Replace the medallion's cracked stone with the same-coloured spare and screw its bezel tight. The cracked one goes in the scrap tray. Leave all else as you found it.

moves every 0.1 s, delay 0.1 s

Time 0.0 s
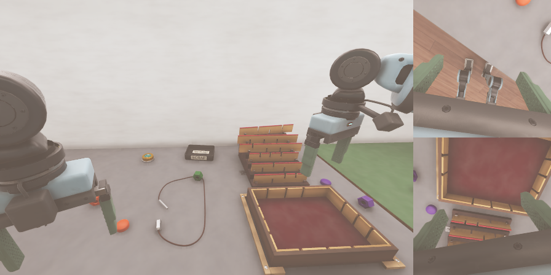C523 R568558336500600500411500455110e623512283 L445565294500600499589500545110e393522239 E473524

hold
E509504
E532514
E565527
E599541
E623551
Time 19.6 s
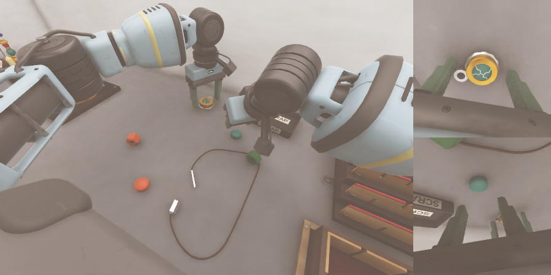C546 R517576335486584553403500474051e586541259 L498585370500600500416500446072e433535329 E528547

L500500500500500500470
hold
hold
R499499499499497501500 L500499500
R497497497497490502500 L500498500
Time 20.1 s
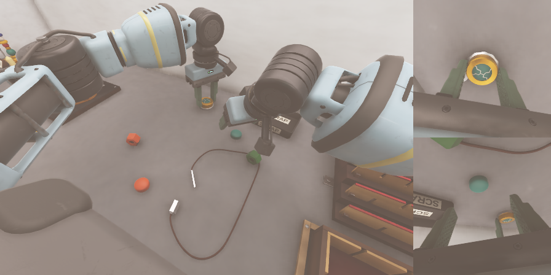C546 R517576335485584552404500474080e586541259 L498585370500600500416500446044e433535329 E528547

R494495495494482502500e502497499 L500496500
R492493493493474502500e500497500 L500494500
R490490491494467500500e496498502 L500491500
R491491490495462498500e490499505 L500489500
R491490490498460495500e486495507 L500488500
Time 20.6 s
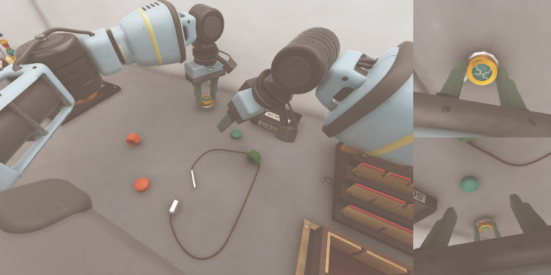C546 R514572332465588532425494434080e584541259 L498582370500600500416500446044e433534329 E528547

R492490490501461493500e484491508 L500487500500501500500
R494490490504462490500 L500486497500504500500
R495491491508464487500 L499484494500507500500
R496492492511466485500 L499484491500510500500
R497493493513468483500 L499485489500513500500
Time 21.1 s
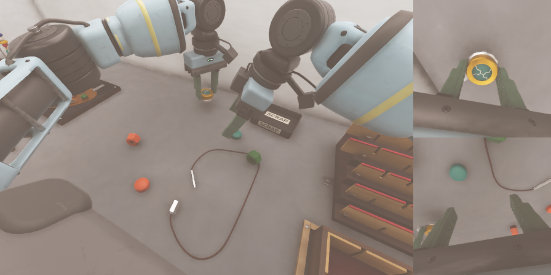C546 R510567326467594512486507401080e577535263 L497575368500600500412500452044e432530328 E528547

R497493494515470482500e496482500 L499487486500516500500
R497493495517473481500e499481499 L498488483500518500500e492493498
R497494495519475481500e501483497 L498489481500520500500e490492499
R497494496520477481500 L498489480500522500500
R497495496521479480500 L498491480500524500500
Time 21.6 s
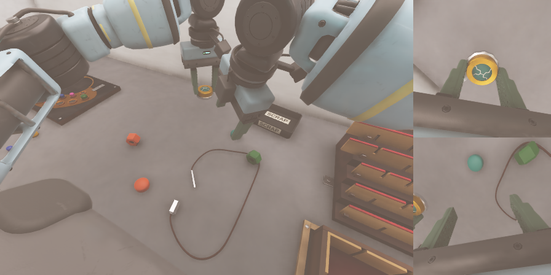C546 R509564324488595527538530413080e576527263 L497568361500600500402500479044e429528328 E528547

R497495496522481480500 L498492481500525500500
R496495495523482481500 L498493480500525500500
R495495495523482482500 L499493480500525500500
R495496494523483483500 L499493480500525500500
R495497494523484484500e503487495 L498494480500524501500e494496499
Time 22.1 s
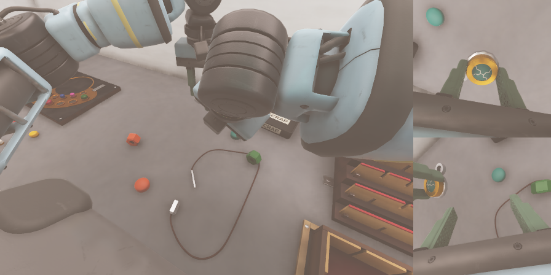C546 R506561321504574567581537454080e578519260 L496564349500600500405500530044e424528327 E528547

R494497493523485484500e501491497 L498495480500524501500e494495499
R493497492523485485500e502492497 L498494480500525500500
R492498492522484487500 L498494480500525500500
R492498491522484488500 L498495479500525500500
R491499490522484489500 L499495479500525500500
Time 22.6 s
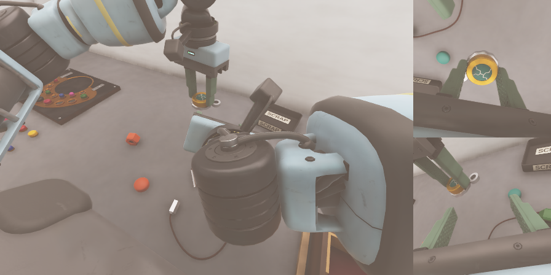C546 R503559317497543590596526491080e579515258 L495561339500600500426500567044e422526327 E528547

R491499489521484490500 L498496479500525500500
R491500489519484492500 L498496479500524500500e497497500
R492500489517484494500e504504498 L498496480500523500500e498496499
R493501490514486495500e506505498 L498496480500521500500
R494500492510489497500 L498497481500519501500
